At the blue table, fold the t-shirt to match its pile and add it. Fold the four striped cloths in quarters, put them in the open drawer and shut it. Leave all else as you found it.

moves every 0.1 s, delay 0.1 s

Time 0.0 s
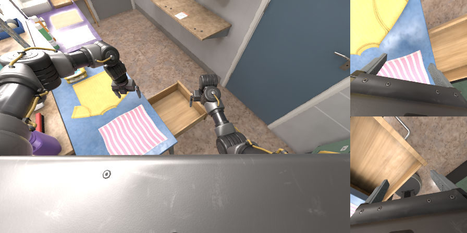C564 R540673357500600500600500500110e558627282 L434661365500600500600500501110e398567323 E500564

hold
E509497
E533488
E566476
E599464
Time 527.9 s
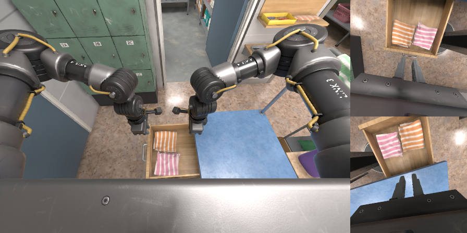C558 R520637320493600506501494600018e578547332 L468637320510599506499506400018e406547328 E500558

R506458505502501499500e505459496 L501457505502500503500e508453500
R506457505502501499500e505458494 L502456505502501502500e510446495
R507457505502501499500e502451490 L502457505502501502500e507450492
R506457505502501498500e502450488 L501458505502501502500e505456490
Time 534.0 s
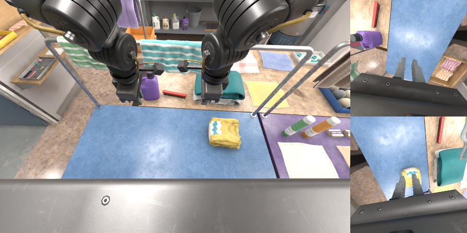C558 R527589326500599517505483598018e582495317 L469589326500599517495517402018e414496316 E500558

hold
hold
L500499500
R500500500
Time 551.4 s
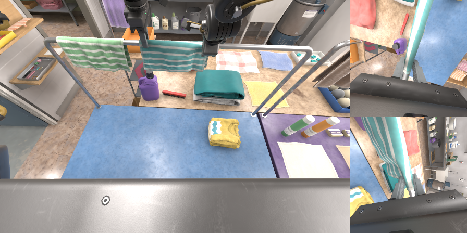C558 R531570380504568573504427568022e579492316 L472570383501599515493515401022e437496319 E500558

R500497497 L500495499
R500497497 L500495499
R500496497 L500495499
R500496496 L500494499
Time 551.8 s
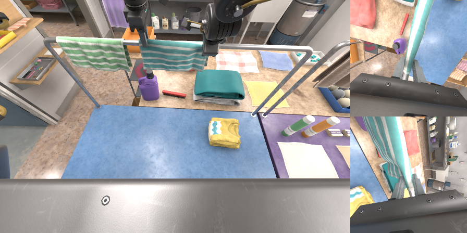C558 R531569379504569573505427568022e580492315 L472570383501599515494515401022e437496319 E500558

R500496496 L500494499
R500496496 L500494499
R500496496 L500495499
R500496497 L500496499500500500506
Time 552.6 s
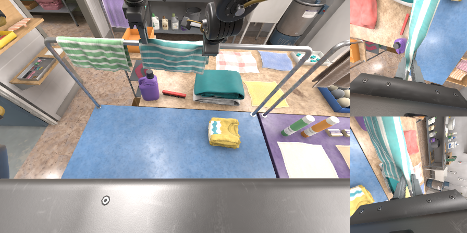C558 R531568378504568573504427568015e579491315 L472567383501599516494516401015e437495319 E500558

L500500500500500500497
R500500500500500500506
L499501500499500500497
R500501501500500500506
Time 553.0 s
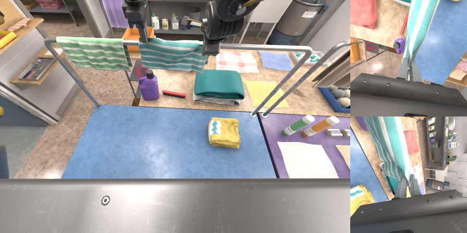C558 R531567377504568573504427568011e579490315 L472566383501599516494516402008e437494319 E500558

hold
hold
hold
L500503500499500500506
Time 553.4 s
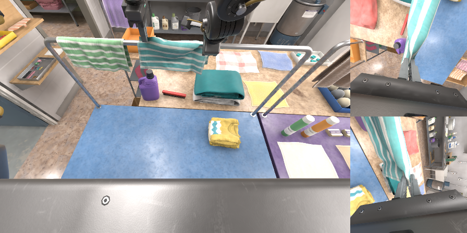C558 R531567377504568573504427568011e579490315 L472566383501599516494516401005e437494318 E500558

hold
L499503499
hold
hold
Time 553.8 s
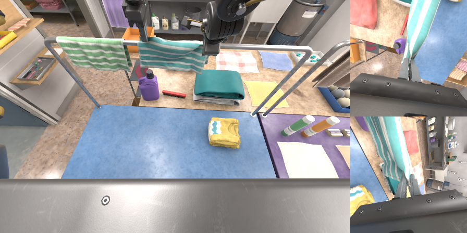C558 R531567377504568573504427568011e579490315 L472566383501599516494516401005e437494319 E500558

hold
hold
hold
hold
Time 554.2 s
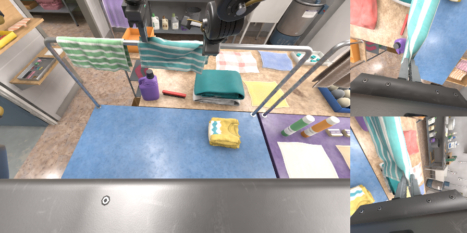C558 R531567377504568573504427568011e579490315 L472566383501599516494516401005e437494318 E500558

hold
R499500500500500500505 L499502500500500500505
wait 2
R500500500 L500502499
hold
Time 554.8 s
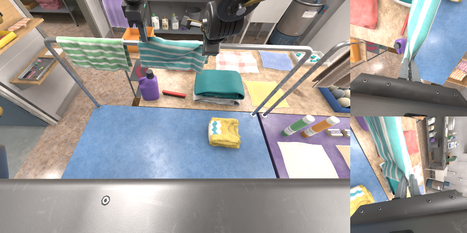C558 R531567377504568573504426568010e579490315 L472566383501599516494516402004e437494318 E500558

L499501499
R499499500
hold
R500499499 L500501499
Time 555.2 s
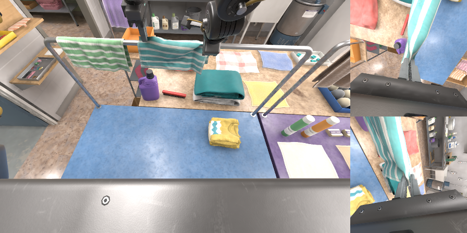C558 R531567377504568573504427568010e579490315 L472566383501599516494516402004e437494318 E500558

R500500499500500500505
hold
L500501498499500500505
hold
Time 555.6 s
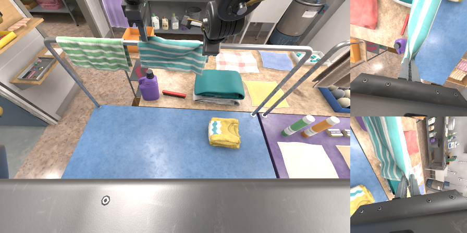C558 R531567377504568573504427568010e579490314 L472566383501599516494516402004e437494318 E500558

hold
hold
hold
hold
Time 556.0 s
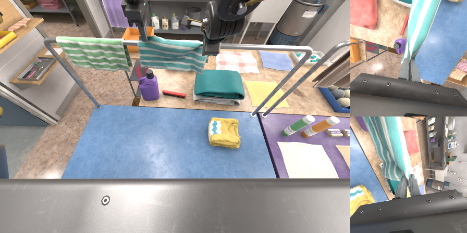C558 R531567377504568573504427568010e579490314 L472565383502599516494516402004e437494318 E500558

hold
hold
hold
hold
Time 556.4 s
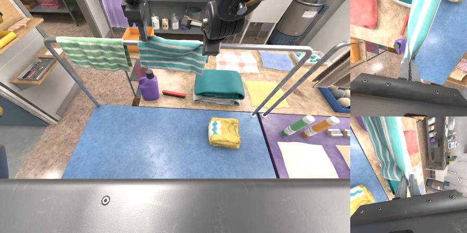C558 R531567377504568573504427568010e579490314 L472565383502599516494516402004e437494318 E500558

hold
hold
R500497498498500500500 L499499498500500500500
R499495496496500500500 L499496498501500500500
R499492494495500500500 L500493497
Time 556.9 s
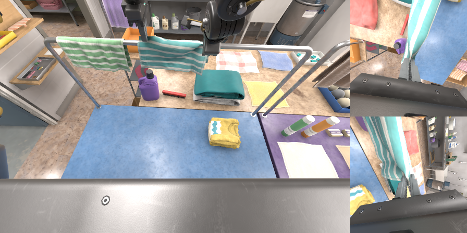C558 R531567377504568573504427568010e580490314 L472565382502599516494516402004e437494318 E500558

R499491494495500500500e501491493 L500491497502500501505
R500489496496500500500 L500489497
R501488497496500501500 L500488496502500500500
R501488497495500501500 L499489495502500500500
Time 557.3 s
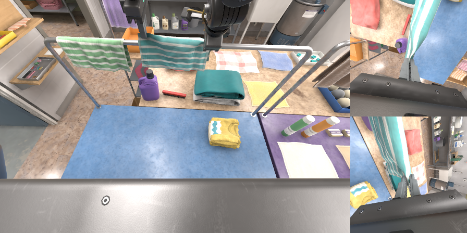C558 R531563375504573568504432573009e580487312 L472562382501598519494519402002e436491316 E500558

R501487498495500500500 L499489494502500500500
R501487499495501500500 L499490494502499500500
R500488499496500500500 L499491494
R501491499496500500500 L498493494502500500500
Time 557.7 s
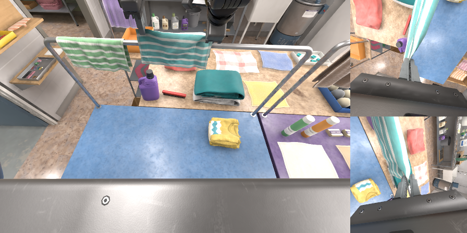C558 R531558374504578563505437578009e582484310 L472557379501598521494521402002e433488314 E500558

R501493500496500500500 L499494495
R501496500497500500500
L500499499
hold
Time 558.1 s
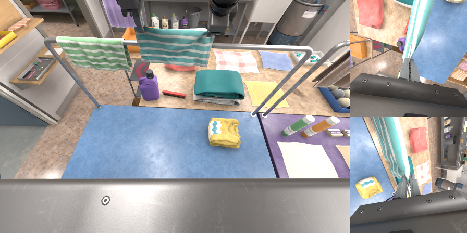C558 R531555374504581559505441581009e582483309 L471555378501597523494523403002e431486313 E500558

hold
hold
hold
L500500499501500500500
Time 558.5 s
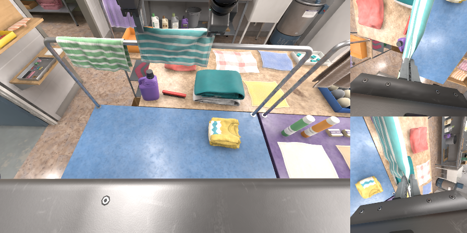C558 R531555374504581559505441581009e582483309 L471555378501597523494523403002e431486313 E500558

hold
L500500500
hold
hold
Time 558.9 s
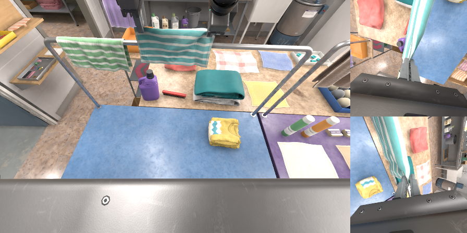C558 R531555374504581559505441581009e582483309 L471555377501597524494524403002e431486313 E500558

hold
hold
hold
hold
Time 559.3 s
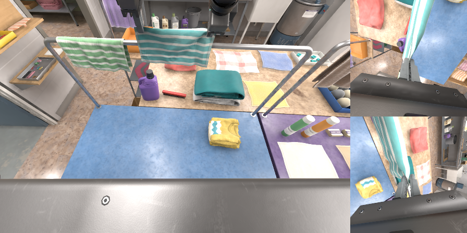C558 R531555374504581559505441581009e582483309 L471555378501597524494524403002e431486313 E500558

R500499500
hold
R500499498 L500499498
R500496492499500500500 L499496492501500500500
R500493485497500500500 L498492485503500499500
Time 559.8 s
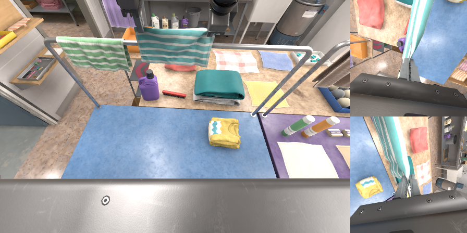C558 R531555373504581558505441581009e582483308 L471555377501597524494524403002e431486312 E500558

R499491480496501500500e501489490 L498490480504500499500
R498491478496501500500e499485486 L497491478504500499500
R498493477496500500500e498483483 L496493477504500500500e482489487
R498495477496500500500e500486486 L497495477504501500500
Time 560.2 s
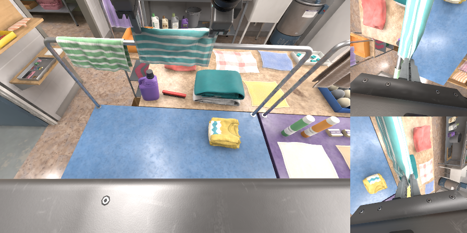C558 R531551366504584554506445584009e582479305 L470552369502596529494529405002e423483309 E500558

R499497477496500500500e501491490 L498497477504501500500
R498500477495501501497e502494493 L497500477504501499500e483491486
R497504476495501501500 L496504477e485490485
R497504481497501500500 L496504482501501500500
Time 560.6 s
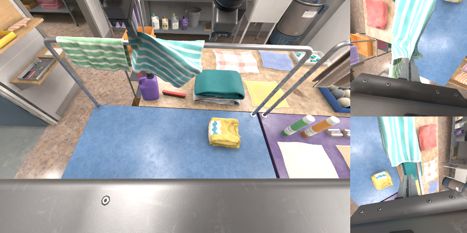C558 R530551356503587549506451587000e582475300 L469551360502594535494535407002e416479304 E500558

R498503490
hold
L501501501
hold
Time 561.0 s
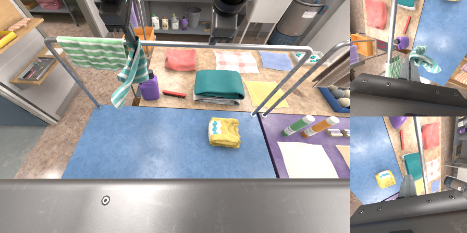C558 R530552352504588548507452587000e582474299 L468552357503593535493536407002e414477301 E500558

hold
hold
L499499499
hold
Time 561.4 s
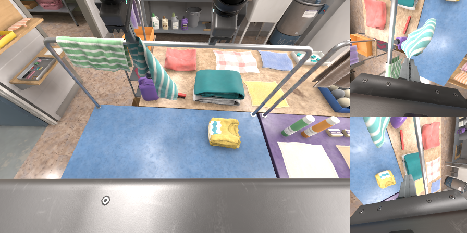C558 R530552352504588548507452588000e582474299 L468552356503594535493535407002e414477301 E500558

hold
hold
hold
hold
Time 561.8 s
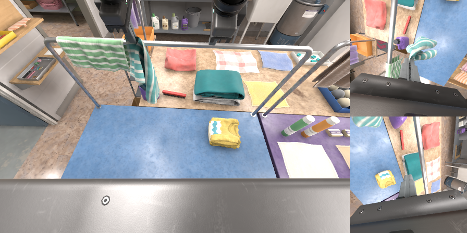C558 R530552352504588548507452588000e582474299 L468552357503594535493535407002e414477301 E500558

hold
hold
hold
hold
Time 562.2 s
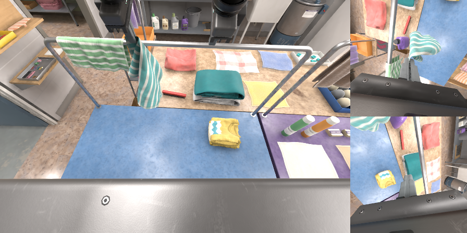C558 R530552352504588548507452588000e582474299 L468552357503594535493535407002e414477301 E500558

hold
hold
hold
hold
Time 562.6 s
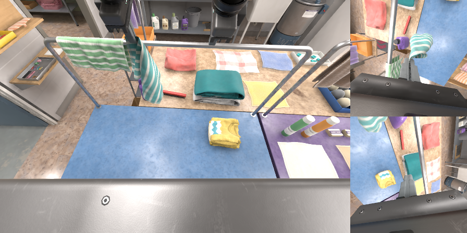C558 R530552352504588548507452588000e582474299 L468552357503594535493535407002e414477301 E500558

hold
hold
hold
hold
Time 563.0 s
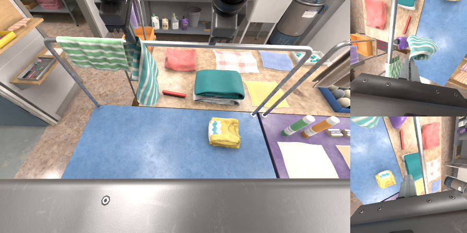C558 R530552352504588548507452588000e582474299 L468552357503594535493535407002e414477301 E500558

hold
hold
hold
hold
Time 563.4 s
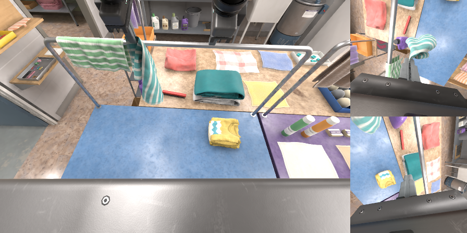C558 R530552352504588548507452588000e582474299 L468552357503594535493535407002e414477301 E500558

hold
hold
hold
hold
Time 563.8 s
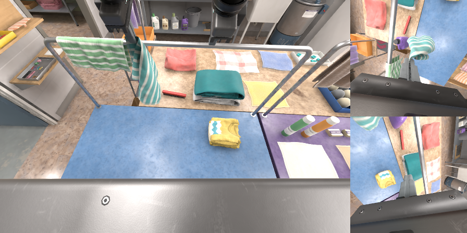C558 R530552352504588548507452588000e582474299 L468552357503594535493535407002e414477301 E500558

hold
hold
hold
hold
